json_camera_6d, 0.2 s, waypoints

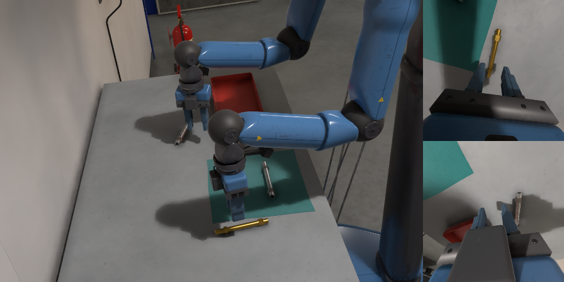R -39 -47 1444, 11 82 56, -98 -1 21, 35. L 55 156 1133, 11 82 56, 22 53 -82, 36. Base. Camera 847, -11 -82 -57
{"right": {"position": [-0.039, -0.047, 1.444], "rotation": [-0.176, 0.574, -0.800, -0.979, -0.013, 0.206], "gripper": 0.035}, "left": {"position": [0.055, 0.156, 1.133], "rotation": [0.968, -0.218, 0.124, 0.225, 0.533, -0.816], "gripper": 0.036}, "base": [0.000, 0.000, 0.000]}

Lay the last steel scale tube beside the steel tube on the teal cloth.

{"right": {"position": [-0.073, -0.065, 1.475], "rotation": [-0.218, 0.573, -0.790, -0.970, -0.038, 0.240], "gripper": 0.035}, "left": {"position": [0.055, 0.156, 1.133], "rotation": [0.968, -0.219, 0.124, 0.225, 0.533, -0.816], "gripper": 0.036}, "base": [0.000, 0.000, 0.000]}
